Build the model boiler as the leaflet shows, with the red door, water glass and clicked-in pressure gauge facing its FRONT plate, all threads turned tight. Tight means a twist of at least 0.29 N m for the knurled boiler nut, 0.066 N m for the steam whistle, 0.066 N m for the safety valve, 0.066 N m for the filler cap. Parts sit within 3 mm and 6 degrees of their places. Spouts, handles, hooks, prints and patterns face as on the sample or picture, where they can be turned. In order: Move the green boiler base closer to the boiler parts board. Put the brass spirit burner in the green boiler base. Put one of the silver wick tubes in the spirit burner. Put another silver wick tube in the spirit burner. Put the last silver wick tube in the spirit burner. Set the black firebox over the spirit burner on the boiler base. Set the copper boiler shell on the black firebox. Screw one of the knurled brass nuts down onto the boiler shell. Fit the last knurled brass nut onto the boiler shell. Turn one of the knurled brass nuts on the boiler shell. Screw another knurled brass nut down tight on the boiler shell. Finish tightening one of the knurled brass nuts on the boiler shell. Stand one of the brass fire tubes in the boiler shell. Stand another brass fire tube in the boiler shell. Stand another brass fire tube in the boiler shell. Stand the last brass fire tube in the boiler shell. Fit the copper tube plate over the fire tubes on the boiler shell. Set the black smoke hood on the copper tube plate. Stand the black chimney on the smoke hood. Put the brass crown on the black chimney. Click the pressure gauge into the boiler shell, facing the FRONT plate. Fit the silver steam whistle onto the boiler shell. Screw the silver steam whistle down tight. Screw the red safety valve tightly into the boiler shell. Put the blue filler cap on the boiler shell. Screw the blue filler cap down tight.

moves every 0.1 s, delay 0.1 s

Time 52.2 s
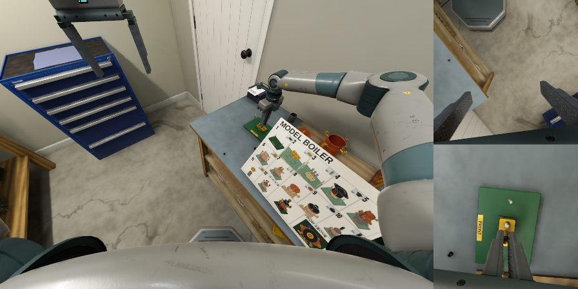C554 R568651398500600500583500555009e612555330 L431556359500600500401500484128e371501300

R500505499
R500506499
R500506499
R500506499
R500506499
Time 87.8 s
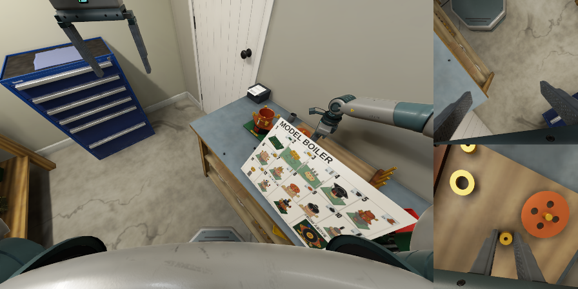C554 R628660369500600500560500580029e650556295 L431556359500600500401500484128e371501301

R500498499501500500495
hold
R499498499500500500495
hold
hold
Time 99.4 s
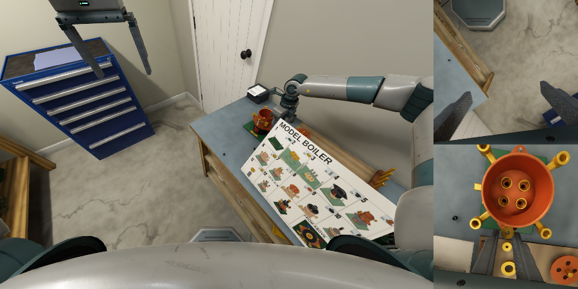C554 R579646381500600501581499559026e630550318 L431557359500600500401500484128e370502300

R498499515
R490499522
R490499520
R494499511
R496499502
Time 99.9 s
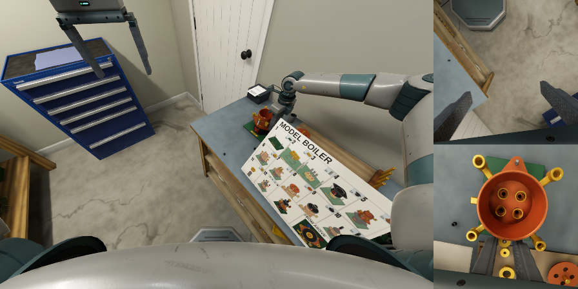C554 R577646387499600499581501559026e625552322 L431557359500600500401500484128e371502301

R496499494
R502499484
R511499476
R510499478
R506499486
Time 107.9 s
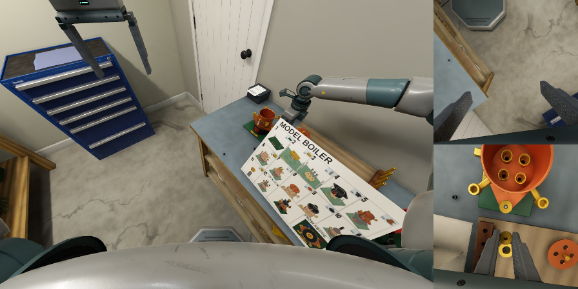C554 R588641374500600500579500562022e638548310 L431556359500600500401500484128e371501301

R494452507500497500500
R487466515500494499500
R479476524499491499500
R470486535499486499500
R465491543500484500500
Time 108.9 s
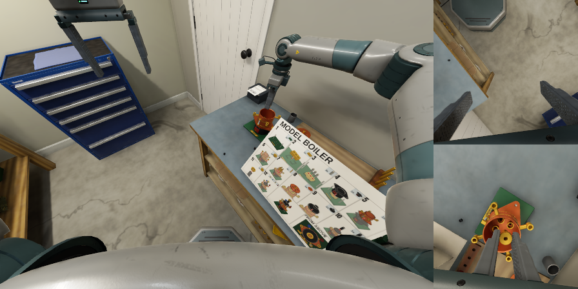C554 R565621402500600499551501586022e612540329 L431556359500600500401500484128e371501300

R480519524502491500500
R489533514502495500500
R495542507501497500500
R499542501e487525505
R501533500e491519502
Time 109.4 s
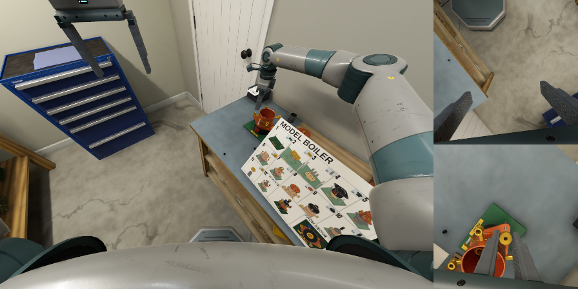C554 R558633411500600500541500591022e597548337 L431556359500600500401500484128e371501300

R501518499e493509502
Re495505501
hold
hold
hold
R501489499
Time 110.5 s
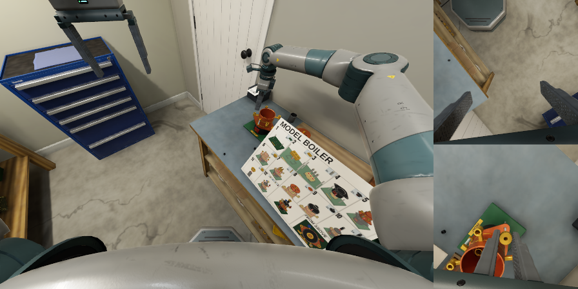C554 R558629411500600500541500591022e598546336 L431556359500600500401500484128e371501300

R502515496
R502535497
R501540498
R501533498
R500518499
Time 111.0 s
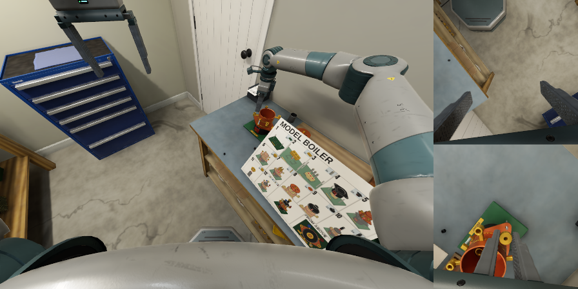C554 R559635410500600499541500591022e598550336 L431556359500600500401500484128e371501300

hold
hold
hold
R501499499
hold
hold
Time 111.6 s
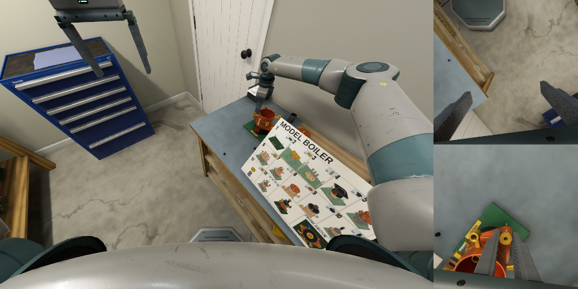C554 R559640411500600500541500591022e598553336 L431556359500600500401500484128e371501300

hold
R501499498
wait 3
R500500499
R500502499
R500505499
R501506499
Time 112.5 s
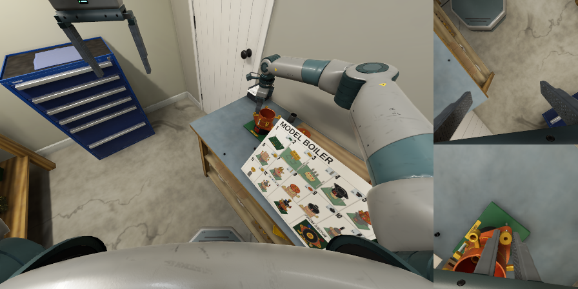C554 R559641411500600500541500591022e598553336 L431556359500600500401500484128e371501300

R501506498
R501507498
R501509498
R501511498
R501512498
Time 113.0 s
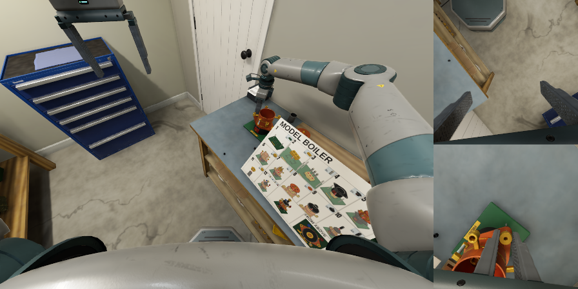C554 R559642411500600501541499591022e597554337 L431556359500600500401500484128e371502301

hold
hold
R501503498
R501496498
R500495498
R500497498
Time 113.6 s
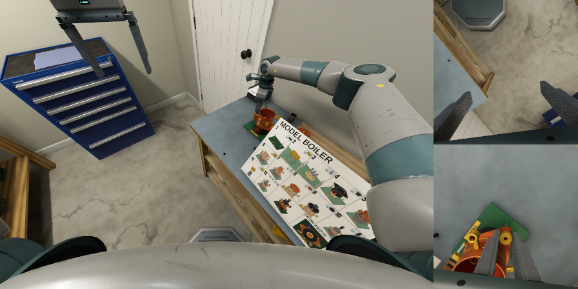C554 R559642411500600500541500591022e597554337 L431556360500600500401500484128e371502301

R500501497
R501504497
R501505498
R501506498
R501509498
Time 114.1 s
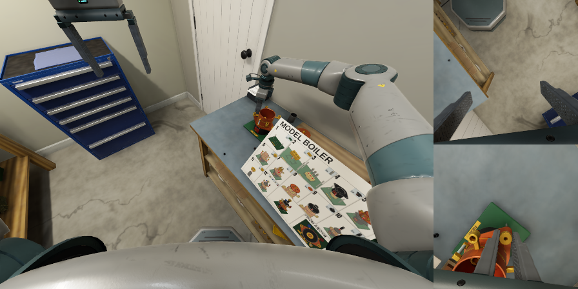C554 R559642411500600501541500591022e598554337 L431556359500600500401500484128e371501301

R501511498
R501512498
hold
hold
R501503498
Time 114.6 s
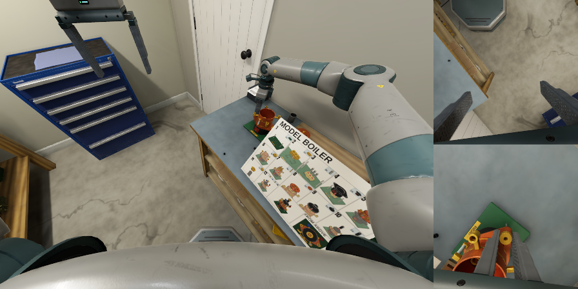C554 R559642412500600501541499591022e597555338 L431556360500600500401500484128e371502302

R501496498
R501495498
R501497498
R500501497
R500504498
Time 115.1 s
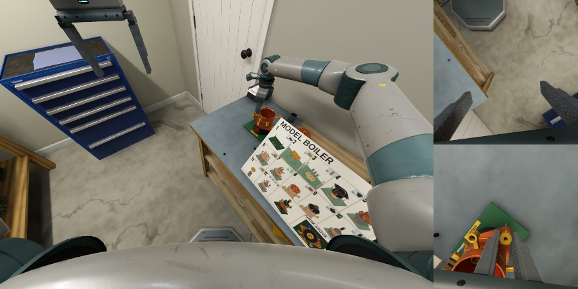C554 R559641410500600500541500591022e598553336 L431556359500600500401500484128e371501300

R500506499
R500506499
R500509499
R501511499
R501512499
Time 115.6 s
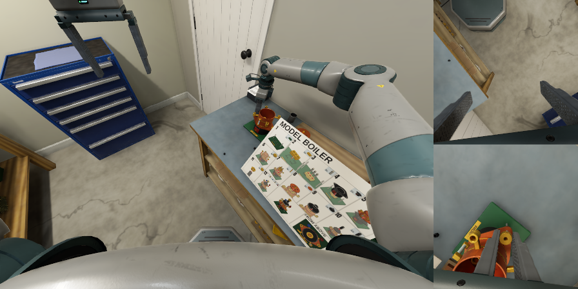C554 R559642411500600500541500591022e597554337 L431556359500600500401500484128e371502301

hold
hold
R501503499
R501496500
R501495500
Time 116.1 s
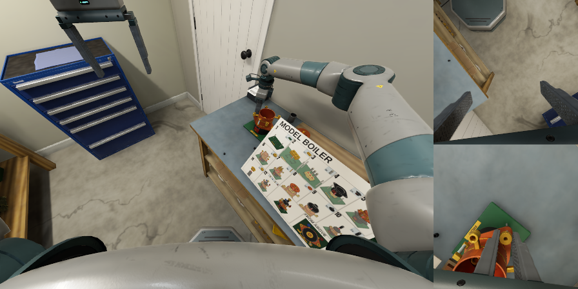C554 R559642412500600500541500591022e597555338 L431556360500600500401500484128e371502302

R500497499
R500501497
R500504497
R501506498
R501506499
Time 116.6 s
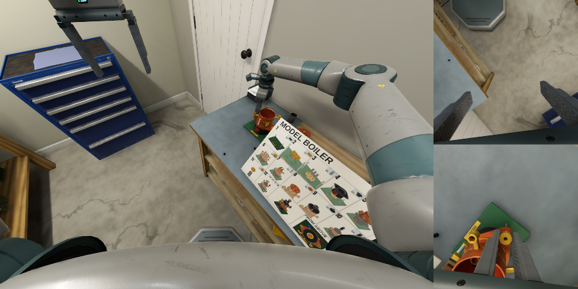C554 R559642411500600500541500591022e597554336 L431556359500600500401500484128e371501300

R501509499
R501511499
R501512498
hold
hold
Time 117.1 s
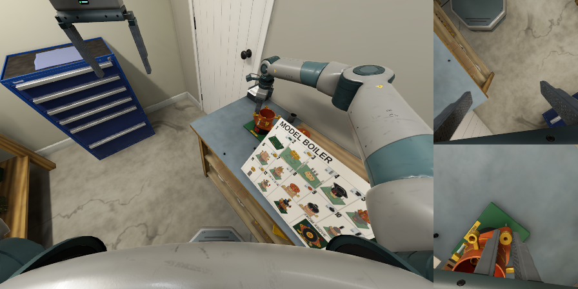C554 R559642412500600501541499591022e597555338 L431556360500600500401500484128e371502301

R500503498
R500495498
hold
R500496498
R500501497
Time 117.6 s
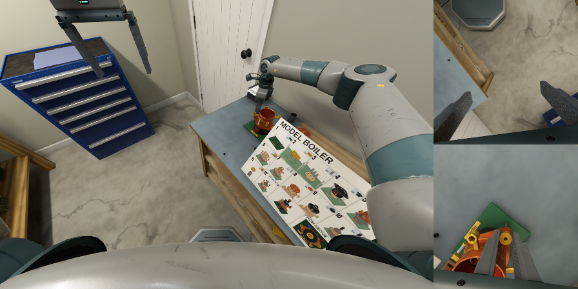C554 R559641411500600500541500591022e597554336 L431556359500600500401500484128e371501300

R500504498
R500506499
R500506499
R500509499
R500511499
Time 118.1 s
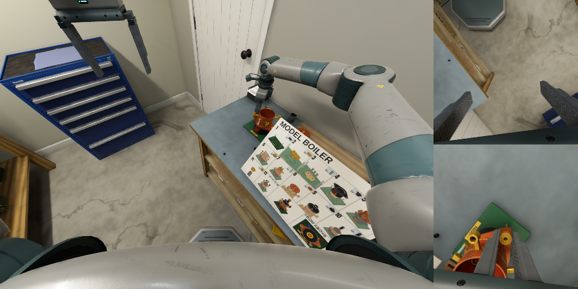C554 R559642411500600500541500591022e597555337 L431556359500600500401500484128e371501301

hold
R501512499
hold
hold
R501503499
R501495498e499495501
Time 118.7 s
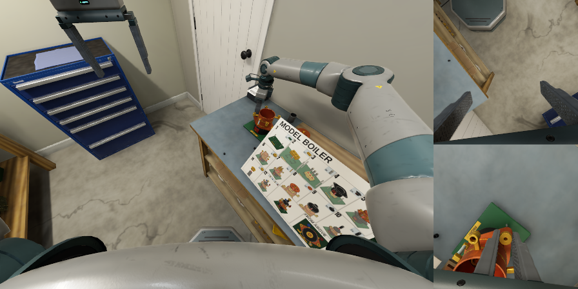C554 R559642412500600500541500591022e597555338 L431556360500600500401500484128e371502302

Re499493500
R501497498
R501500498
R501505497
R500505499
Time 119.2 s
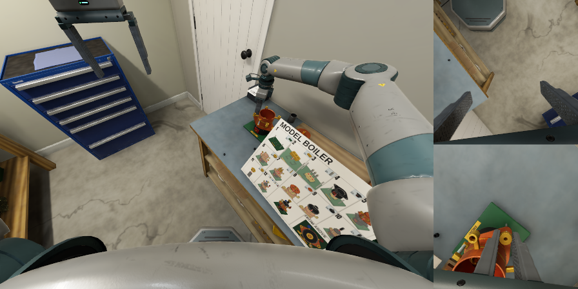C554 R559642410500600500541500591022e597554336 L431557359500600500401500484128e371502300

R500506499
R500509499
R500511499
hold
hold
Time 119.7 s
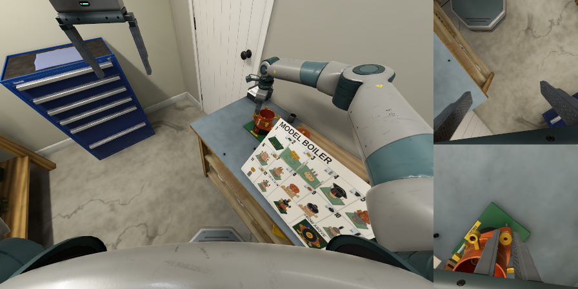C554 R559643411500600500541500591022e597554337 L431557359500600500401500484128e371502301

hold
R501506498
R500501499
R500498500
R499495502
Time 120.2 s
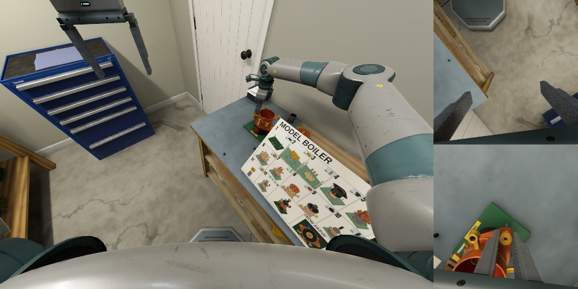C554 R559643411500600500541500591022e597554337 L431557360500600500401500484128e371502301

hold
hold
hold
R500498499
R500499499
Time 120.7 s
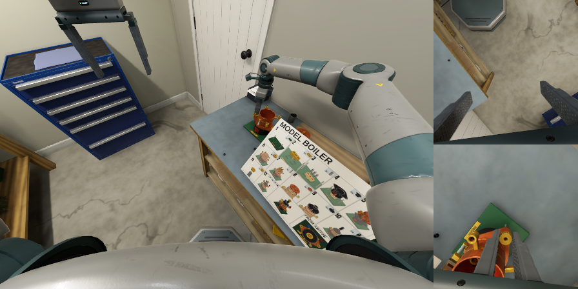C554 R558642411500600500541500591022e596554337 L431557359500600500401500484128e371502300

hold
R500500499
R500501499
R500503499
R501506498
R501506498
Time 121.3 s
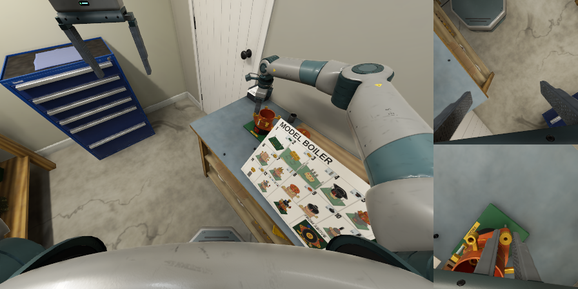C554 R558642411500600500541500591022e596554337 L431557359500600500401500484128e371502300

R501505498
R500505499
R500505499
R500504499
hold
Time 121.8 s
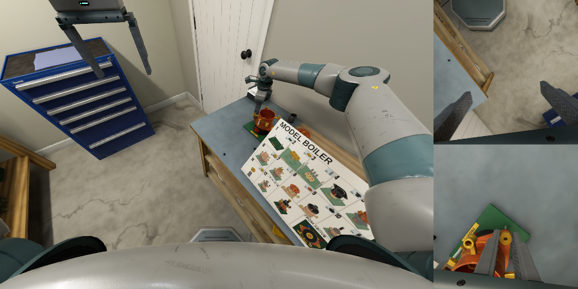C554 R558645411500600500541500591022e596556337 L431557359500600500401500484128e371502300

hold
R501500499500515500500
R501500499500529500500
R501500499501539500500
R501500499501539500510
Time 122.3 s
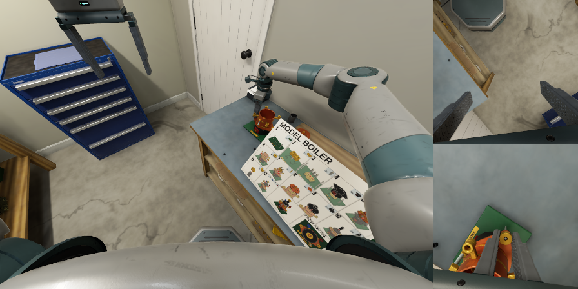C554 R558646411500600500555500584022e595556337 L431557359500600500401500484128e371502300

R501500499500527500507
hold
hold
hold
hold
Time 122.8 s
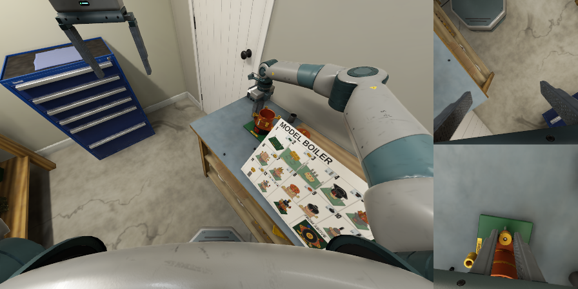C554 R558646411500600500581500559029e595556337 L431557359500600500401500484128e371502300

hold
R501490498
R501480498
R500465499
R501456497
R504455494
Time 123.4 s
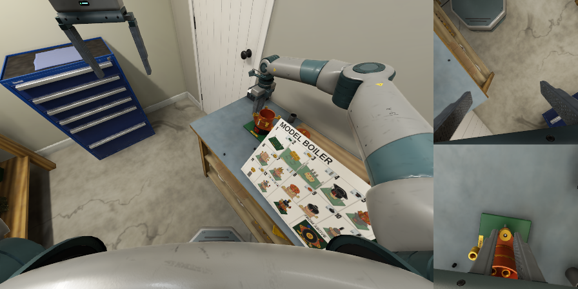C554 R558642411500600500581500559029e596552337 L431557359500600500401500484128e371502300

R508463487500501500503
R514475478
R521485470
R528493461
R532497455e546493474
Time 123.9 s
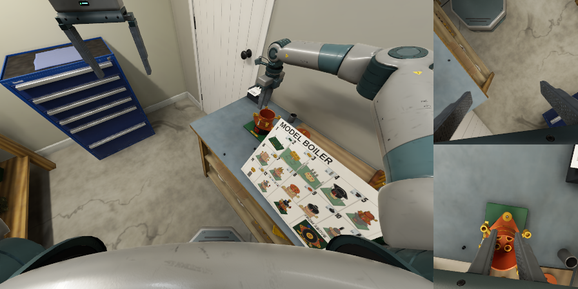C554 R562625406500600501581499558032e607543332 L431557359500600500401500484128e371502300

R532502455e543496473
R528507459e536498475
R521516469e525505482
R514525478
R507537487
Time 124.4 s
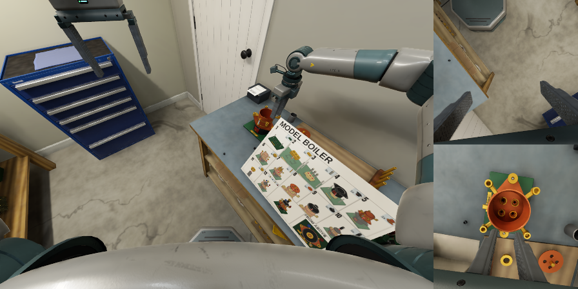C554 R575625388500600501581499558032e626540320 L431556359500600500401500484128e371501301

R503544494
R501541497
R500531498
R500517499
hold
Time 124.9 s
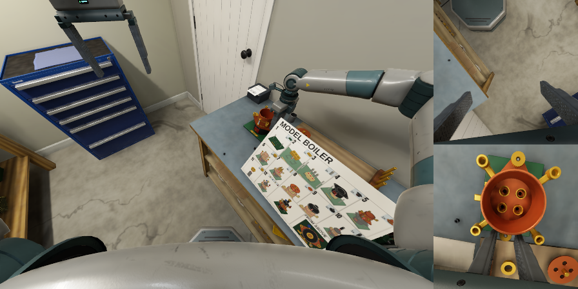C554 R578644384500600500581500558032e628549320 L431556359500600500401500484128e371501300

R500500499
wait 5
R499499499
hold
hold
R504499494500500500493
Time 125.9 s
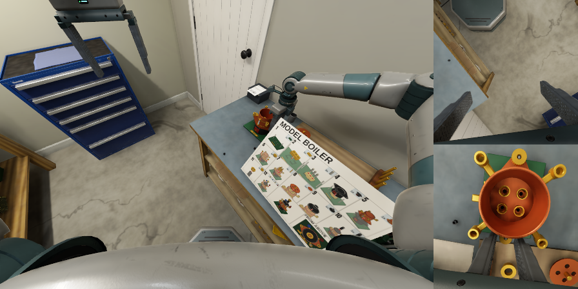C554 R578645384500600500581500558032e627550320 L431556359500600500401500484128e371501300

R507500489
R506500488
R500499493
R492499505
R486499515
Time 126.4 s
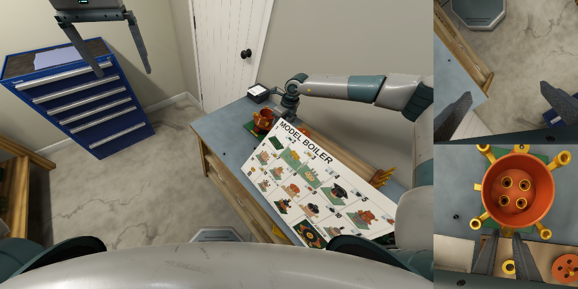C554 R579646381500600500581500558025e630550318 L431556359500600500401500484128e370501301

R486499515
hold
R498498503
R503498501
R510498493
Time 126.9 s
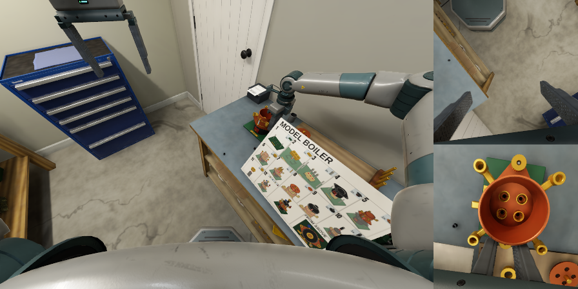C554 R576646385500600500581500558025e625550321 L431556359500600500401500484128e371501300

R515499484
R513499484
hold
R501499495
R497500497
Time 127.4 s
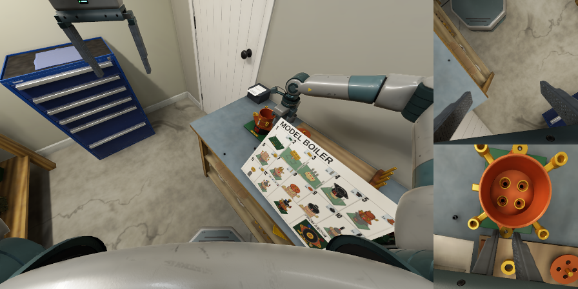C554 R580645382500600500581500558025e630550318 L431556359500600500401500484128e371501300

R491499504
R487499511
R488499511
R492499506
hold
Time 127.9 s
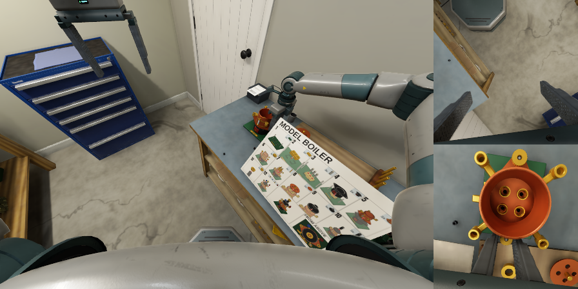C554 R577646384501600500581500558025e626550321 L431556359500600500401500484128e371501301

hold
hold
R496498501
R495498503e493498506
R497498505
R502498503
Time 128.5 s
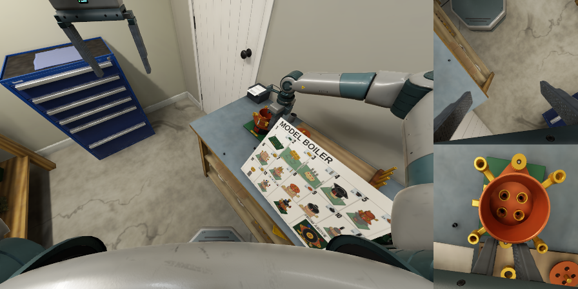C554 R576646385501600500581500558025e625550322 L431556359500600500401500484128e370501300

R510499493
R515499482
R515499482
R509499489
R502499494
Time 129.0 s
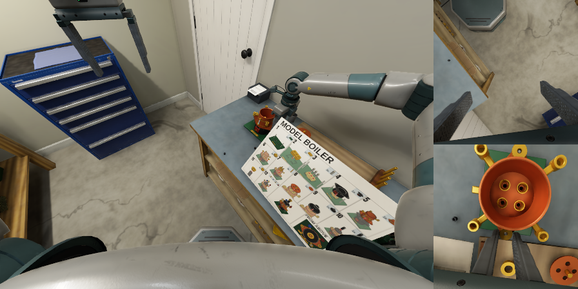C554 R579645382500600500581500558025e630549318 L431555359500600500401500484128e371501300

R496500496
R491500504
R487499511
R489498511
R492498506
